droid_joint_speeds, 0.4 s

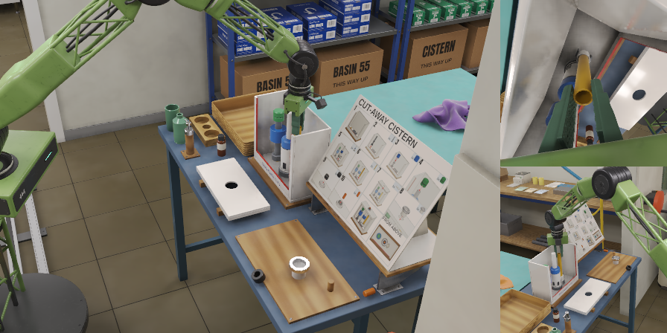R joints -12 47 81 0 52 34, 966 189 979, 0 0 -100, -37 -93 0, 21. Torso joints 648. Base. Camera 961 -1389 1908, -7 83 -56, 100 9 0

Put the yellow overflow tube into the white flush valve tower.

[0.00, 0.02, 0.01, 0.00, -0.03, 0.00, 1.00, 0.000, 0.000, 0.000, 0.000]
